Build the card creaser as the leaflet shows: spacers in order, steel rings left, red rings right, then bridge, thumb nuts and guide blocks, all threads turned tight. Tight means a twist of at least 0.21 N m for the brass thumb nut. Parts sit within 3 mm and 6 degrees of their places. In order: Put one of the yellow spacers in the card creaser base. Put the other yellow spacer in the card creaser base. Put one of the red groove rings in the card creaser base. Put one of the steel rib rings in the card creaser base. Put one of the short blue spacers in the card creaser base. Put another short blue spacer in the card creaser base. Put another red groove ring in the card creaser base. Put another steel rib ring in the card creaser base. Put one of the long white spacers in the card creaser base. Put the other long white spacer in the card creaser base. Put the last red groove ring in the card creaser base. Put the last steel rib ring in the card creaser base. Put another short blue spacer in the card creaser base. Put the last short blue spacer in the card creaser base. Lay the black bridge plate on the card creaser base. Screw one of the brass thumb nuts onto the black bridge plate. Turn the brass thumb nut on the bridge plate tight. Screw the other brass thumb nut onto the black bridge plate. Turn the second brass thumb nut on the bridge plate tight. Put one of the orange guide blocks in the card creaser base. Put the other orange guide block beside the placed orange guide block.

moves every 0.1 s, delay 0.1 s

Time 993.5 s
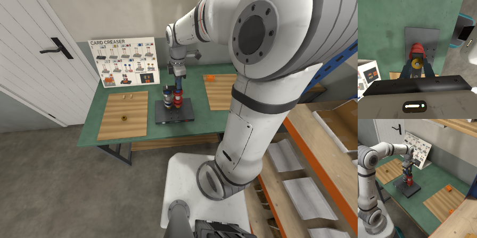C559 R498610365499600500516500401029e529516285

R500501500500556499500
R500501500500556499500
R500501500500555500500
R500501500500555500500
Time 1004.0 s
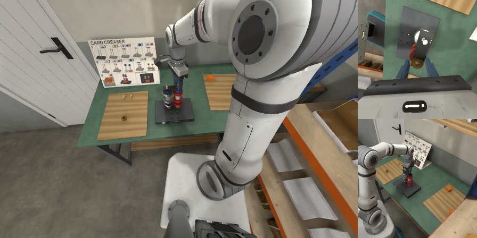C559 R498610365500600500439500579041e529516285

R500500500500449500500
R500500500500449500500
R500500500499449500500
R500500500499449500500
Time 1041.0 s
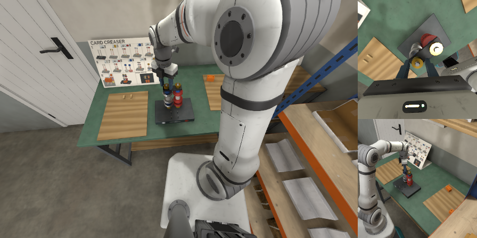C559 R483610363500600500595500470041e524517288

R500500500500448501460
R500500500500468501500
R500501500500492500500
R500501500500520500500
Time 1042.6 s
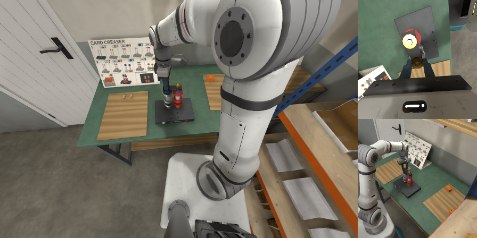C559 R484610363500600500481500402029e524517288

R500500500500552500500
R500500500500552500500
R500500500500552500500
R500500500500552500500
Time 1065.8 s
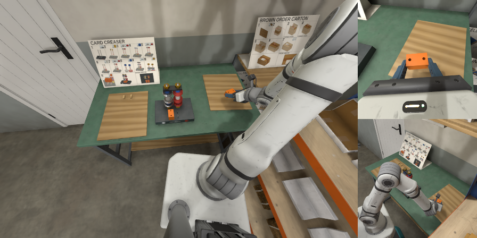C559 R577637377465565568589499546053e567523296

R464498482500481500500
R464499482500481500500
R465499482500482501500
R465499482500482501500
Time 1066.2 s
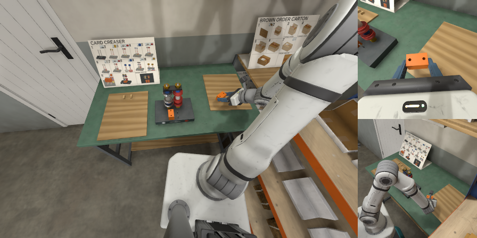C559 R562637369448565555572500569053e564521295

R465499482500481500500
R465499482500481500500
R466499483500482501500
R465500483500482501500
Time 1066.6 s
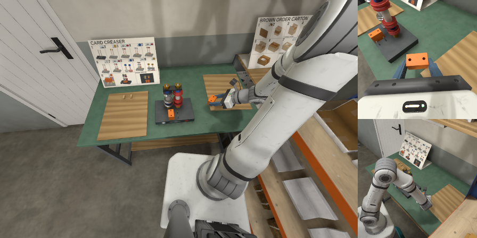C559 R546637361434565539551500586053e560521295

R465500484500482500500
R465500485500482500500
R465500485500482501500
R465501485500482501500
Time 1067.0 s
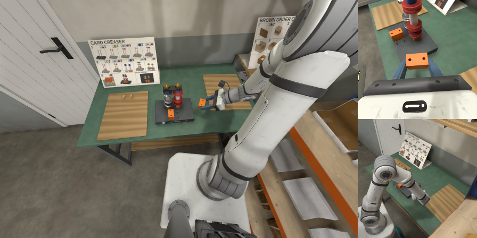C559 R529637354426565517522500598053e554521298

R465502486500482500500
R465503488500484500500
R465503490500487500500
R467503492500491501500
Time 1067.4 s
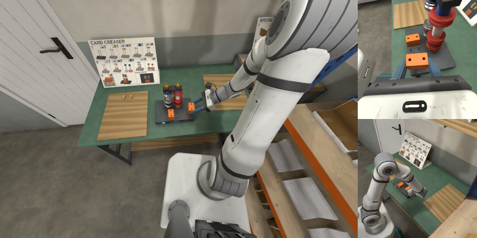C559 R515638348424565499499500600053e549521301

R471504495500495501500
R477505498
R482504499500499500500
R488502500
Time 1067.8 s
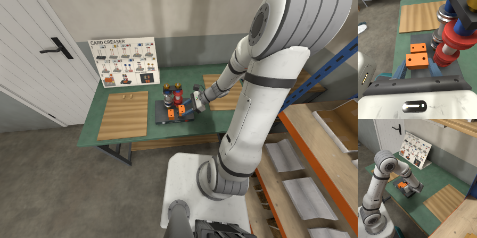C559 R501640346424564492490500599053e542522304

R493501501
hold
R499500500
hold
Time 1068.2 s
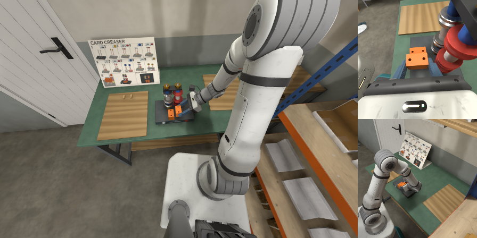C559 R499641346424564492489500599053e541523305

hold
R499501501
R497502502
R498504501
R499504500
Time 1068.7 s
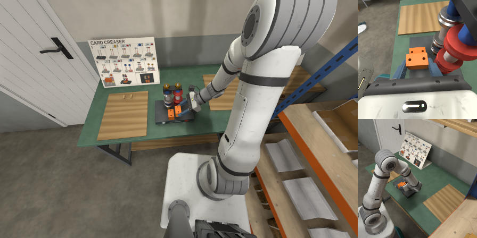C559 R498641347424564492489500599053e541523305

R500505500
R500505500
R500505500
R500504500
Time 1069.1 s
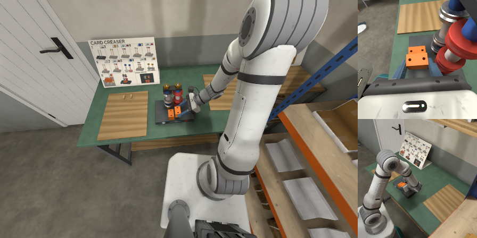C559 R498644347424564492489500599053e541524308

R500503500
hold
hold
hold
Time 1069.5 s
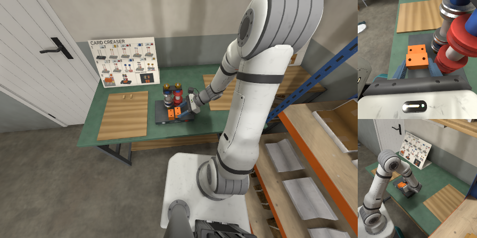C559 R498645347424564492489500599053e541525309

R500502500
R500505500
R500508500
R500509499
R500507499
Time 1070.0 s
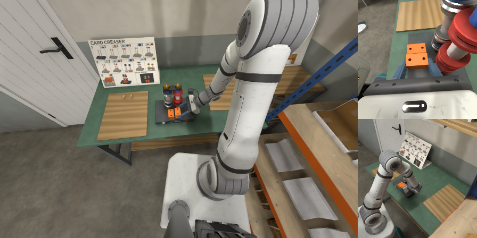C559 R498647347424564492489500599053e541526311

R500505500
hold
hold
R500501500500501500510
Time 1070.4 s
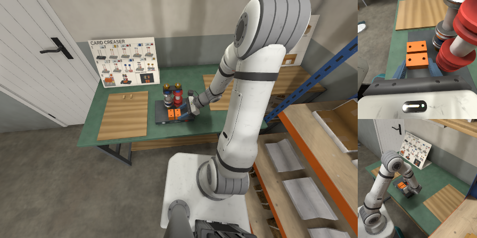C559 R498649347424564492489500599053e541527313

R500501500500501500506
hold
R500501500
R502499500
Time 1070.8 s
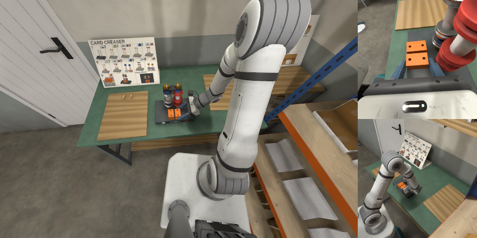C559 R498649347424564492490500600060e541527313

R505496501
R511490501
R517484501
R524479498500500500520
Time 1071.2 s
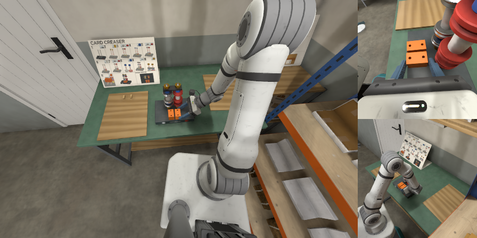C559 R501646347424564492490500600059e544525309

R528474494
R529472487
R528471478
R525473474
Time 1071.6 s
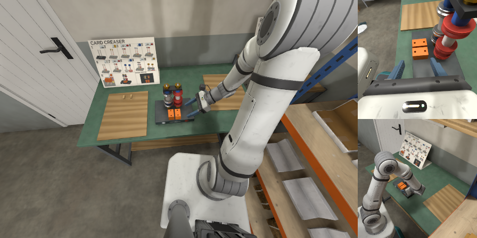C559 R513635343424564493490500600078e548519295

R521475474
R518479478
R514483482
R510487487
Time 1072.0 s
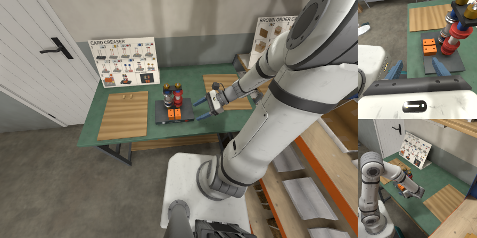C559 R522625333424564493491500600079e548515281

R506492491
R503496495
hold
hold
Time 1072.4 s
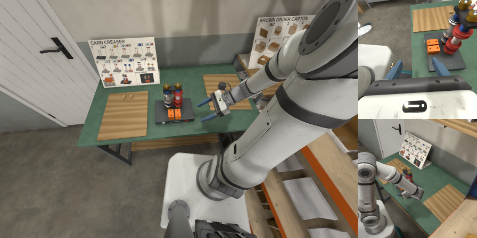C559 R525622329424564493490500600079e547514278

hold
hold
hold
hold
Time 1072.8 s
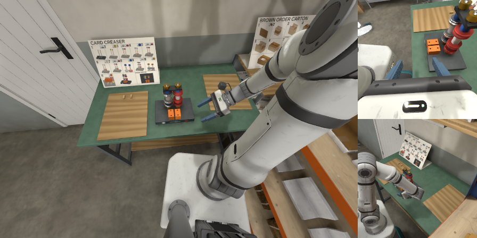C559 R525622329424564492490500600079e547514278

hold
hold
hold
hold
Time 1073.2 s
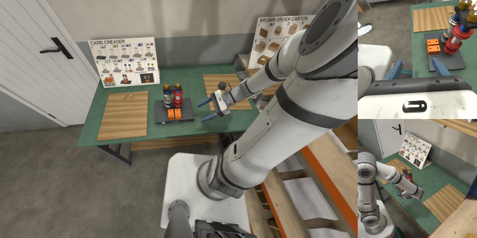C559 R525622329424564492490500600079e547514278

done
